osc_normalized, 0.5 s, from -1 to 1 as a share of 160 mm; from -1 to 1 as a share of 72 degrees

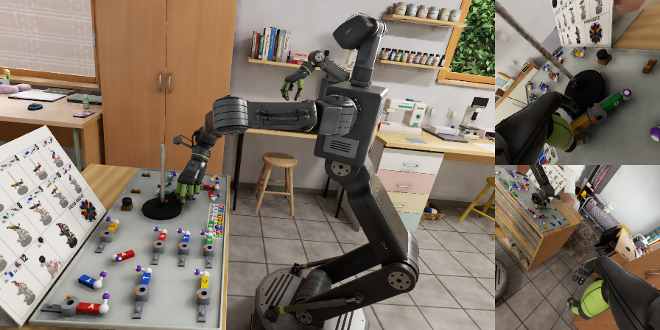R 361 -330 309, 0 0 -100, 70 71 0, 32, tips 15 23 124, 24 70 126, 6 70 125, -10 40 66, -21 39 60. L 444 375 21, 0 0 -100, 18 -98 0, 26, tips 15 -26 125, 23 -67 126, 6 -68 125, -10 -40 66, -21 -39 59. Base. Camera -123 1149 547, 39 -84 -37, -88 -45 11

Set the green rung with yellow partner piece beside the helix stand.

[-0.001, -0.003, 0.000, 0.000, 0.000, 0.000, 0.34, 0.000, 0.000, 0.000, 0.000, 0.000, 0.000, 0.000, 0.000, 0.000, 0.000, 0.000, 0.000, 0.000, 0.000, 0.000, -0.002, -0.004, 0.002, 0.000, 0.000, 0.000, 0.70, 0.006, -0.035, 0.000, -0.002, 0.049, -0.001, 0.000, 0.037, 0.000, 0.000, 0.000, 0.000, 0.000, 0.000, 0.000, 0.000, 0.000, 0.000]
